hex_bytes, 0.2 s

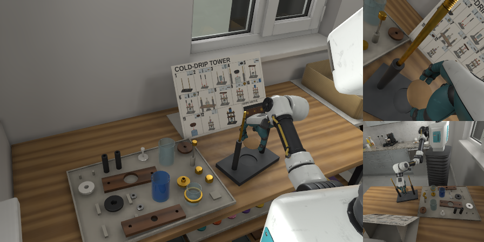R 277 716 853, 0 100 -1, -62 0 78, 57, tips 15 11 124, 24 83 125, 7 83 125, -10 42 58, -22 41 52. Base. Camera 825, 2 60 80, 100 -4 0

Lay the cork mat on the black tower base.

8027FB9CE8008008008DA800800800800800800800800800800800800800800800800800800
